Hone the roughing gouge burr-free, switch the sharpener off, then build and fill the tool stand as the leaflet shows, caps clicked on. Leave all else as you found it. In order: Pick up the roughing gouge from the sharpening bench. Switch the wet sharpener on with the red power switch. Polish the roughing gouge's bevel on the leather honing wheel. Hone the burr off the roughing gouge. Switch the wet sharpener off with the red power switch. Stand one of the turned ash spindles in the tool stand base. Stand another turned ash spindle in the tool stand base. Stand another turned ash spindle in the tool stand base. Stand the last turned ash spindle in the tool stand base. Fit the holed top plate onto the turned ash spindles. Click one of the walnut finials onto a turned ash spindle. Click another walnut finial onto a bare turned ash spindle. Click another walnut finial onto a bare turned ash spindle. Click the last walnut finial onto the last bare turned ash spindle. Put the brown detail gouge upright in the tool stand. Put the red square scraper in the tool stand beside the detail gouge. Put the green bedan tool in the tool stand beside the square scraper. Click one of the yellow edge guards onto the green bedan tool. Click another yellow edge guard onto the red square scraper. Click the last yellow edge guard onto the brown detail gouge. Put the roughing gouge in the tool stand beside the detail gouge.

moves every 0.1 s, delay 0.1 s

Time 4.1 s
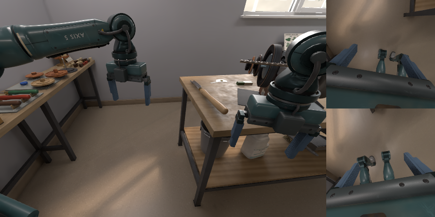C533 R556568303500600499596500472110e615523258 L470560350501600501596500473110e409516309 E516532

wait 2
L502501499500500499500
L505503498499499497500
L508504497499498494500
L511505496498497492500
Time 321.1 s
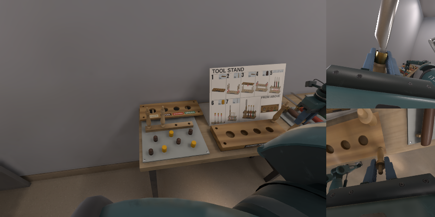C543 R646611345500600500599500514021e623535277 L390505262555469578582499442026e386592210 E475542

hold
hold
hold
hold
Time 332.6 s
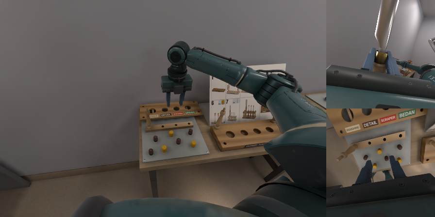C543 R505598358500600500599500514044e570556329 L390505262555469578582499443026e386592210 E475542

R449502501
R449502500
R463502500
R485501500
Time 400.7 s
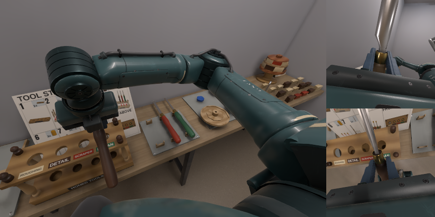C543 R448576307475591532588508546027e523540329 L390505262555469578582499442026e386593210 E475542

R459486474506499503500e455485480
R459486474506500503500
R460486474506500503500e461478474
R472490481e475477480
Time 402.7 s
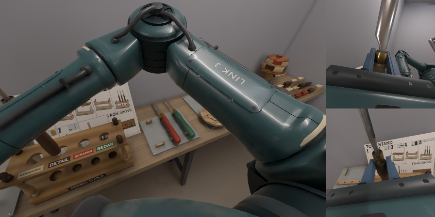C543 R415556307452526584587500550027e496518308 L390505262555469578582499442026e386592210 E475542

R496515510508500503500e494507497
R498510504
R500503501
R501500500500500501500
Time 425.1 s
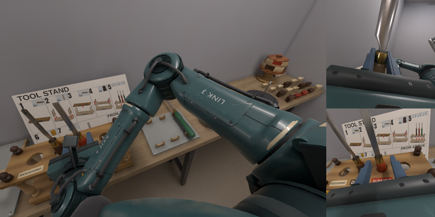C543 R436589310452530582586499551046e505537320 L390505262555469578582499442026e386592210 E475542

R536492522485501493500e550483526
R537492523484500492500e557484523
R537492523484500493500e560484518
R538492522484500493500e562486512
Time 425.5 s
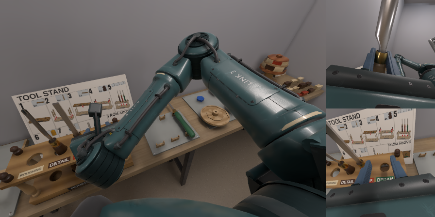C543 R452584319457553573586502550046e529529330 L390505262555469578582499442026e386593210 E475542

R538491522484500493500e564488507
R537492522485500493500e561490501
R536493522485500493500e557493496
R536495523484501493500e553497493
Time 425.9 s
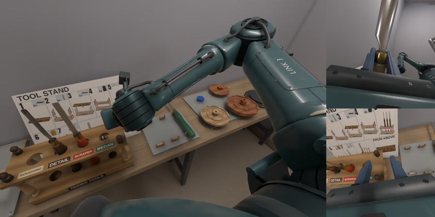C543 R469581329463573557587504550046e557524331 L390505262555469578582499442026e386592210 E475542

R533503525484501493500e543501492
R530511528485500493500
R528519531486500493500
R526525533486500494500
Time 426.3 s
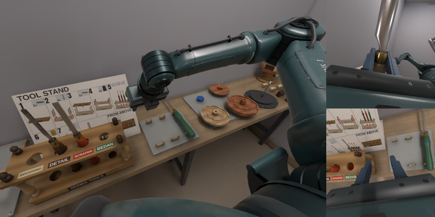C543 R483583341472588538588507548046e573527328 L390505262555469578582499442026e386592210 E475542

R525527534486500494500
R525527534486500493500
R525526534486500493500
R525526533486500494500
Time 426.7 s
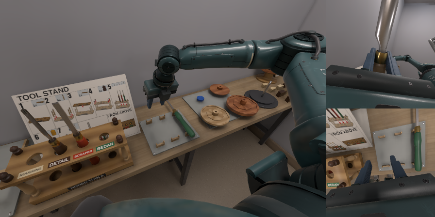C543 R494595356482597517588509546046e576534328 L390505262555469578582499443026e386592210 E475542

R525526533486500494500e488508505
R525526533486500493500e481510507
R524524533487500493500e476515508
R524524533487500494500e470516508
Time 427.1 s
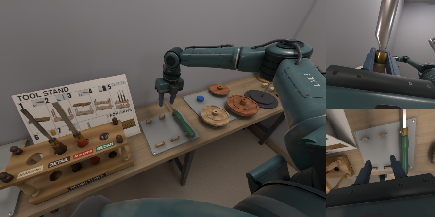C543 R505607370491599494589510544046e568539331 L390505262554469578582499443026e386592210 E475542

R521521528489500495500
R515516520493500496500
R512511516495500496500
R511510515495500496500
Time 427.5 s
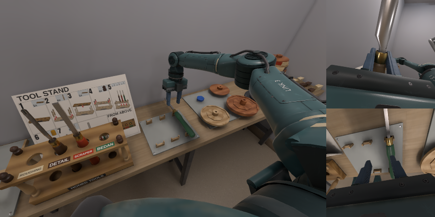C543 R513616381498598479590511542046e555546333 L390505262554469578582499443026e386592210 E475542

R511510515495500497500
R507507509496500498500
hold
hold
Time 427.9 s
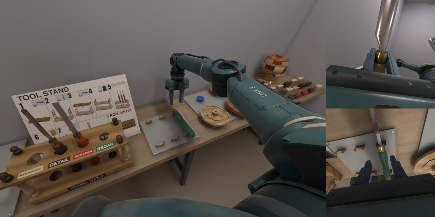C543 R516619385501596472590511541046e542551332 L390505262555469578582499443026e386592210 E475542

hold
R501500501
hold
R501506499
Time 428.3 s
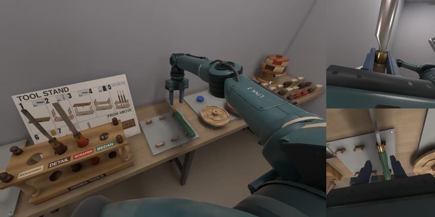C543 R517619386502596472590510541046e542550332 L390505262555469578582499442026e386592210 E475542

R503521494501501500500
R505531492
R504528493
R501523494
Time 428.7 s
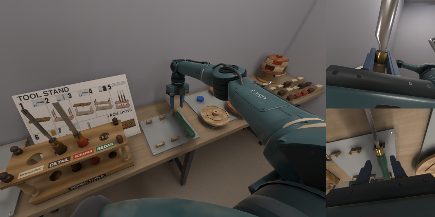C543 R518629383502596473591510541046e546555332 L390505262555469578582499442026e386592210 E475542

R500520494
R500517495
R501509497
R500502499
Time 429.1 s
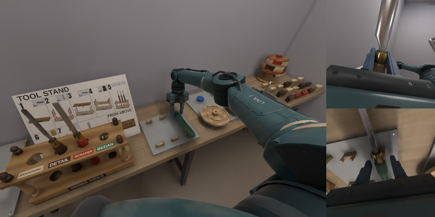C543 R518637381502596473591510541046e547559331 L390505262555469578582499442026e386592210 E475542

hold
R500499500500500500460
R500500500500500500460
R500500500500500500460
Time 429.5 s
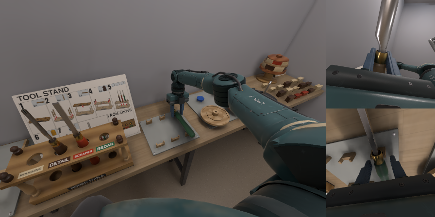C543 R518637381502596473591510541037e547558331 L390505262555469578582499442026e386592210 E475542

R500500500500500501463
hold
hold
R501495500
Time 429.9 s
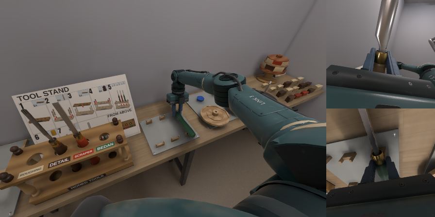C543 R518637381501596473591511541027e547559331 L390505262555469578582499442026e386593210 E475542

R501482500
R500471499e515478503
R498467493502500501500
R497468485504500502500
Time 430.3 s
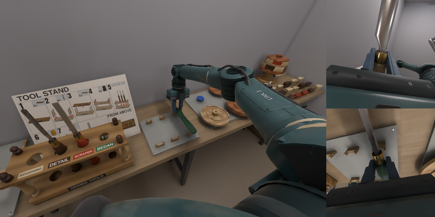C543 R518626379501597474591510541027e555550332 L390505262555469578582499442026e386593210 E475542

R495470477506500503500
R494470471508500504500
R493469467509500505500
R492468465509500505500
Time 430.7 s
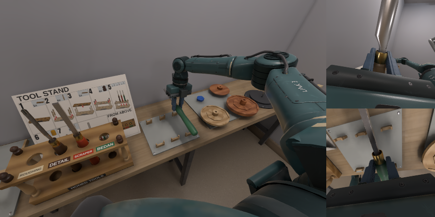C543 R515613368495599487590510542027e575541329 L390505262555469578582499442026e386593210 E475542

R491467465510500505500e529482487
R490467465510500505500
R488469466509500504500
R485471468509500504500
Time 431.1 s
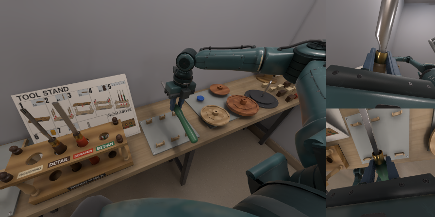C543 R511598352488599503590510543027e586534323 L390505262555469578582499442026e386592210 E475542

R480473468509500504500
R477475469509499504500
R473478470507499504500
R469480471506500503500
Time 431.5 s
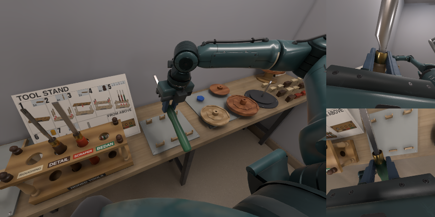C543 R501587339482597516589509545027e585530323 L390505262555469578582499442026e386592210 E475542

R465482472506500503500e471482511
R462484474506500503500
R461485474506500503500
R461486474506499503500
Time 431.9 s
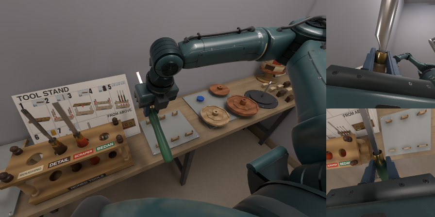C543 R484580327478594525589509545027e570523328 L390505262555469578582499442026e386592210 E475542

R460485473506499503500
R460484474506500503500e451483502
R461485474506500503500e450481497
R460485473507500504500e450482493
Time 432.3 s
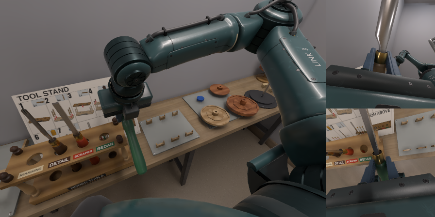C543 R466574315474590534588508546027e548516329 L390505262555469578582499443026e386593210 E475542

R460485474507500504500e451484489
R464486476506499503500e456486487
R478491484
R494497495
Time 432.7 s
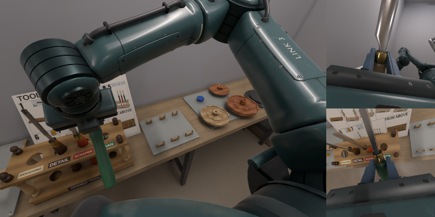C542 R452569306470586542588507547027e530510324 L390505262554469578582499443026e387593210 E475542

hold
hold
hold
hold
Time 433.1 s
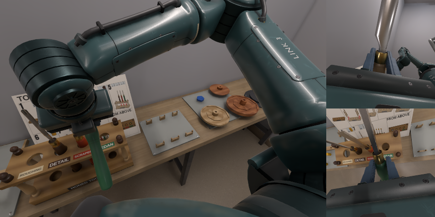C543 R452569306470586541588508548027e530510324 L390505262555469578582499442026e386593210 E475542

hold
R501500501
hold
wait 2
R499494505507501503500
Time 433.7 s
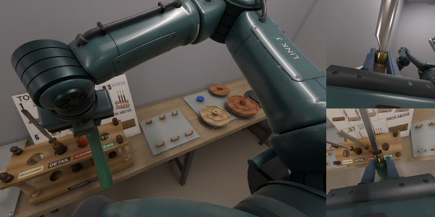C543 R452569306470586541588508548027e530510324 L390505262555469578582499442026e386593210 E475542

R497488510513502505500
R496486511515503506500
R496487511515503506500
R497486511515503506500
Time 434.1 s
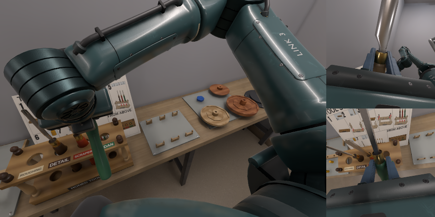C543 R450565310466574557589506546027e528506322 L390505262555469578582499442026e386593210 E475542

R497486511515503506500
R497486511515502505500e492489490
R497486510515502505500e491489489
R497486510515503506500e491492491
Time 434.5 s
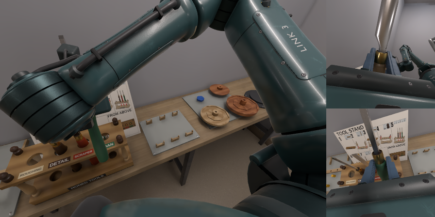C543 R448558315462556574590503544027e524501318 L390505262555469578582499442026e386593210 E475542

R496488511515502506500e489495492
R495496514515502506500e487499494
R494504516515501506500
R495511513511500505500
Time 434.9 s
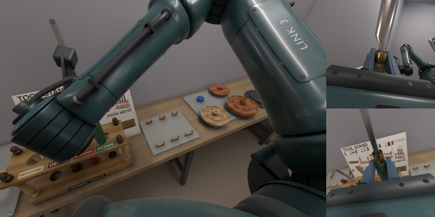C543 R446555321461534586591502541027e518501315 L390505262555469578582499442026e386593210 E475542

R497515509507500503500
R499510504
R500503501
hold
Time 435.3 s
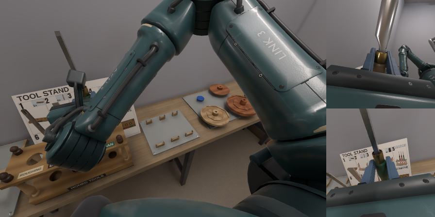C543 R445560324460524588591501541027e515504315 L390505262555469578582499442026e386592210 E475542

hold
R500500500500500500506
R500502500
R500504500
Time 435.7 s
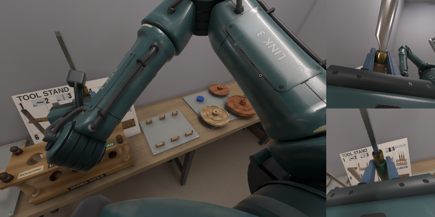C543 R445560324460524588591501541027e515505316 L390505262555469578582499442026e386592210 E475542

R500505500
R500505499
R501505499
R501505500
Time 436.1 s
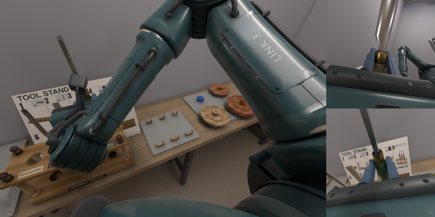C543 R445563324460524588591501541027e514506316 L390505262555469578582499442026e386592210 E475542

R500505500e497501499
R500505500e496501498
R500505500e497502499
hold
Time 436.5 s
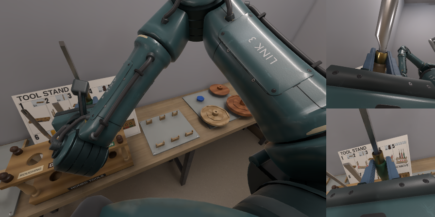C543 R445565324460524588591501541027e513507316 L390505262555469578582499442026e386593210 E475542

hold
hold
R501518500
R501537500e484524502
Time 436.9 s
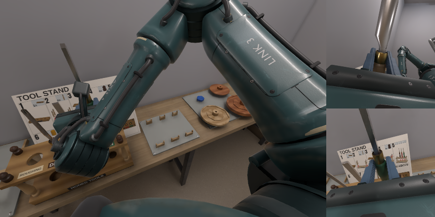C543 R445566324460524588591501541027e511509316 L390505262555469578582499442026e386592210 E475542

R500545500e480528500
R500542500e482528499
R500538500
R500532500e493529504
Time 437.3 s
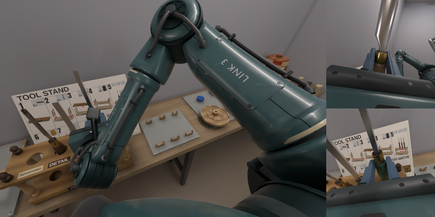C543 R445585324460524588591501541027e504522316 L390505262555469578582499442026e386592210 E475542

R501526500e499530507
R501519500
R501510500
hold
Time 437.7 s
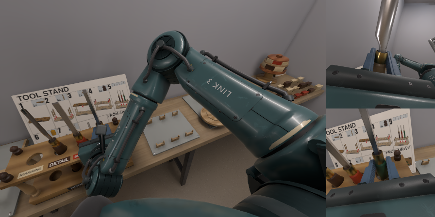C543 R445596324460524588591501541027e503531318 L390505262555469578582499442026e386592210 E475542

hold
hold
R500501500
R500503500
R500505500
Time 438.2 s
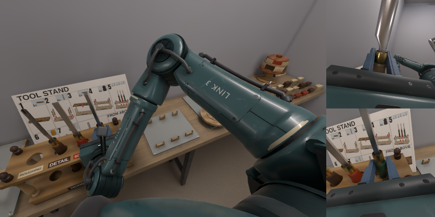C543 R445597324460525588591501541027e503532318 L390505262555469578582499442026e386592210 E475542

R500505500
R500505500
R501505500
R501500499
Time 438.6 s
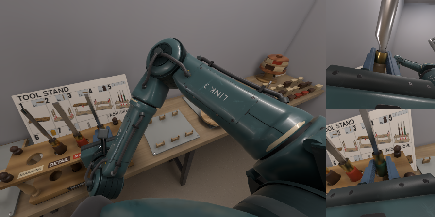C542 R445598325460524588591501541027e502533318 L390505262555469578582499442026e386592210 E475542

hold
R500500501
hold
hold
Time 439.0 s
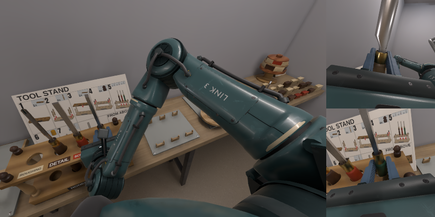C543 R445598324459524588591502541027e503533318 L390505262555469578582499442026e386592210 E475542

hold
R500500500500500500510
R500500500500500500508
hold
hold
